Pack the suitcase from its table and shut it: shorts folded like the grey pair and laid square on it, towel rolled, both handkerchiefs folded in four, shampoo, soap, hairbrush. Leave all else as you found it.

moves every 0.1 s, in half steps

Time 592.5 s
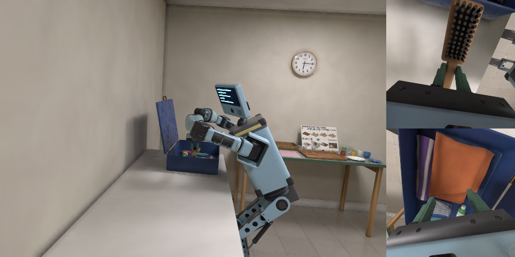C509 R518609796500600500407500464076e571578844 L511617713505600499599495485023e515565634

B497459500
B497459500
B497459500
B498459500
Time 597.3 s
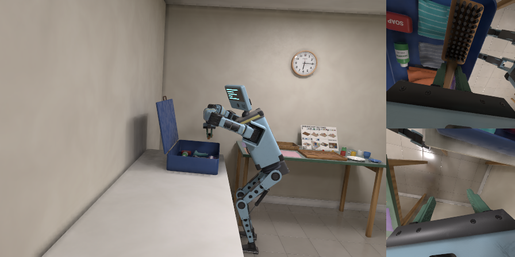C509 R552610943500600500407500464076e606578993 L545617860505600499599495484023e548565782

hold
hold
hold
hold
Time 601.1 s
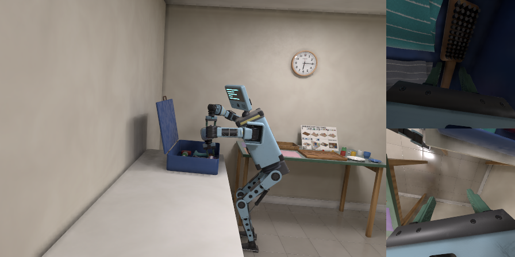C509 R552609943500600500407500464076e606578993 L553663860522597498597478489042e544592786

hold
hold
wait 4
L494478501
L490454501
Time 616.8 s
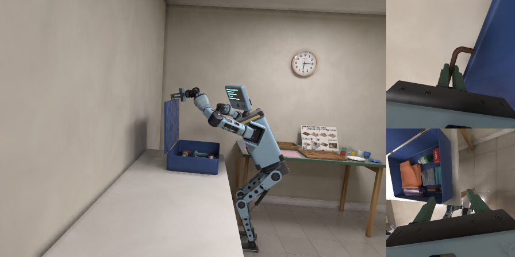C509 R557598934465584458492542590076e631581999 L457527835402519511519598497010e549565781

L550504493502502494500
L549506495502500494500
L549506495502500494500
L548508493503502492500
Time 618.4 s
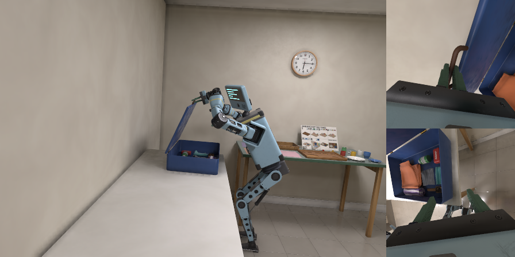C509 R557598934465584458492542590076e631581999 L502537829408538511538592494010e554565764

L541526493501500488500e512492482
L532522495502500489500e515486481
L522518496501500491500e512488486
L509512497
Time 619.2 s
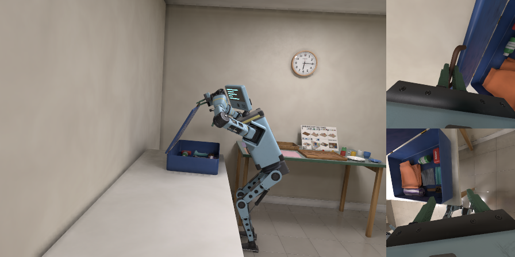C509 R557598934465584458492542590076e631581999 L512541828411545510544589494010e557563760

L519508496502500494500e517480485
L535516495501500491500e526474476
L545524494501500488500e524478478
L550528493501500488500e519486482
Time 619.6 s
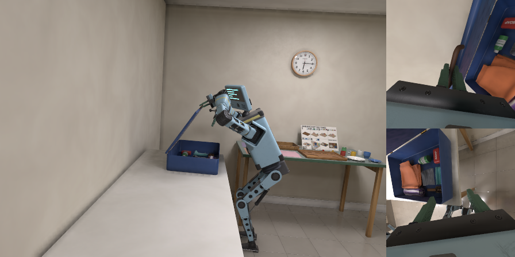C509 R557598934465584458492542590076e631581999 L520547827415551510551586493010e562559756

L550530493501500488500e521486480
L548530493501500488500e518488483
L548532493500500486500e512494489
L548534493499500483500
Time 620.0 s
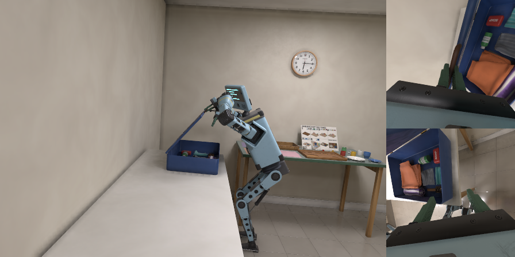C509 R557598934465584458492542590076e631581999 L530554826420559509558581492009e565557752

L545536494499500483500
L545538494499500480500e510494492
L545540494498500477500e517486490
L545540494498500474500e510492492
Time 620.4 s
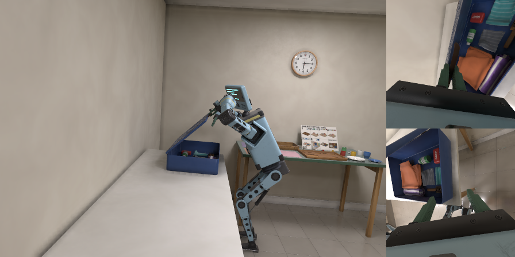C509 R557598934465584458492542590076e631581999 L540564825429570508570571491010e567556750

L544542496497500472500e502500497
L542542495497500472500
L539544495497500472500
L539546495497500469500
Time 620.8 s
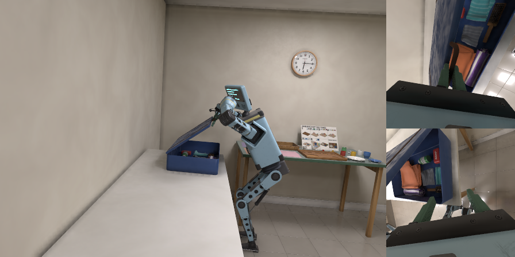C509 R557598934465584458492542590076e631581999 L549574824445584506583555491010e567557749

L539546495497502469500
L537548496497502472500
L534548496496500473500
L534550496496500473500
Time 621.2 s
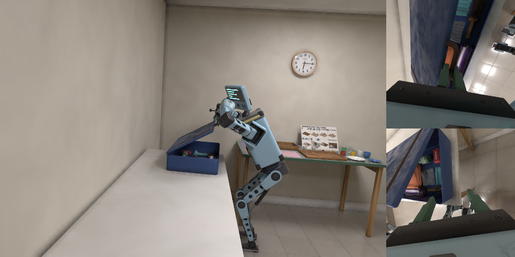C509 R557598934465584458492542590076e631581999 L557585823464593504593537490010e566561749

L531552497496502473500
L528552497497502476500
L526550498497502479500e497518493
L521542497497502483500
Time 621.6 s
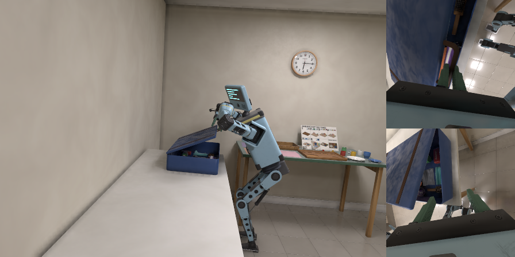C509 R557598934465584458492542590076e631581999 L564596822479598503597521490010e565566747

L514530500498502489500
L507514500
hold
hold
L503506499498502496500
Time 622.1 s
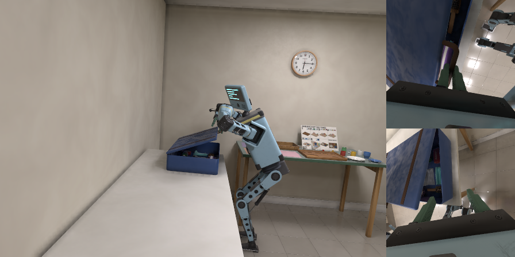C509 R557598934465584458492542590076e631581999 L565599822482598502598518489010e564567747

L507518500498502492500
L513530499498502489500
L516536498498502489500
L516540498497502486500
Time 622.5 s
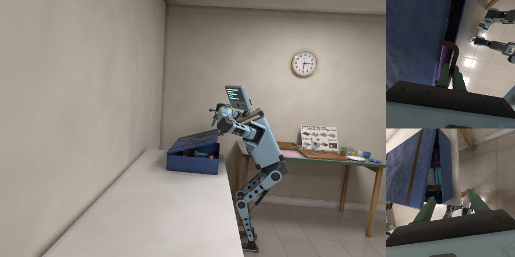C509 R557598934465584458492542590076e631581999 L568605821489599502599511489010e564571746

L514540500497502486497
L513540499497502486500
L513540499499502487500
L510540499498502489500
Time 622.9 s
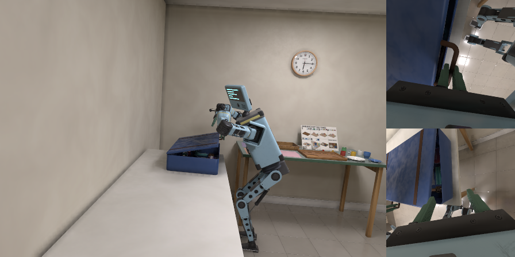C509 R557598934465584458492542590076e631581999 L571614821500600501599501489010e563576745

L510540499496502488500e496518499
L510542499496502488500e497516498
L508542498498502489500
L507540500498502489500
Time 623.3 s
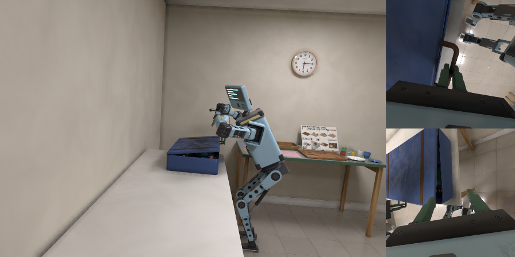C509 R557598934465584458492542590076e631581999 L573622821507600499599493489010e562581745

L507540500498502489500
L506542499498502489500
L506540499498504489500
L504530501498502492500
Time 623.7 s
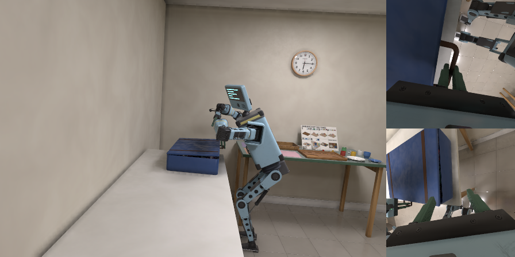C509 R557598934465584458492542590076e631581999 L574633821516599498598484489010e562587744

L503522499499502494500
L503510499
L503502499499502497500
hold
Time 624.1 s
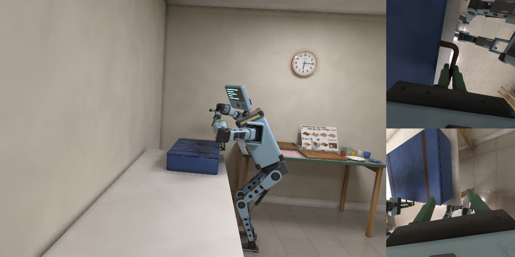C509 R557598934465584458492542590076e631581999 L574636821518598498598481489010e562589744

hold
L500500500
L500502500
L500506500499502497500
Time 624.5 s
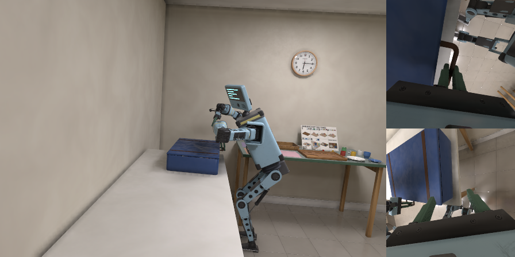C509 R557598934465584458492542590076e631581999 L574637821519598498598481489010e562589744

L502508501
L500508500499502497500
L500510500
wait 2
L500504500
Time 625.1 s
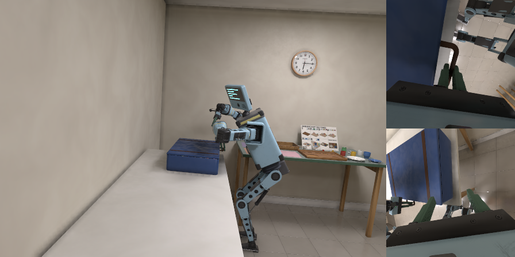C509 R557598934465584458492542590076e631581999 L575637821521598498597479489010e562590744

L500500500
hold
L500498500
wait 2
L500500500500502500514
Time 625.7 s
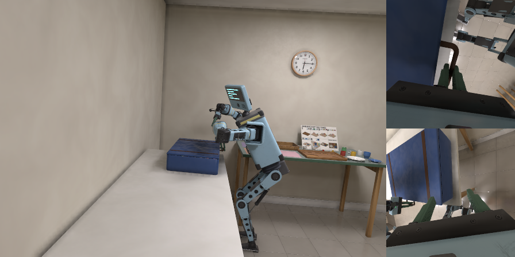C509 R557598934465584458492542590076e631581999 L575637821521598498597479489010e562590744

hold
hold
hold
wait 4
L497486501
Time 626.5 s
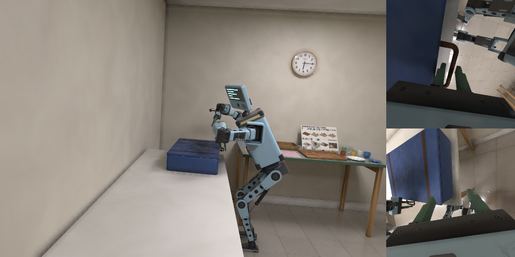C509 R557598934465584458492542590076e631581999 L575637821521598498597479488024e562590745

L494472501
L492456502
L489444502
L487438501e498464506
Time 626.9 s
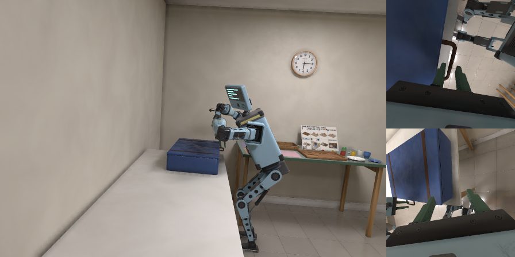C509 R557598934465584458492542590076e631581999 L573630821521598498597479488024e561586745

L484440502e498464506
L483440501
L483442503
L486452503
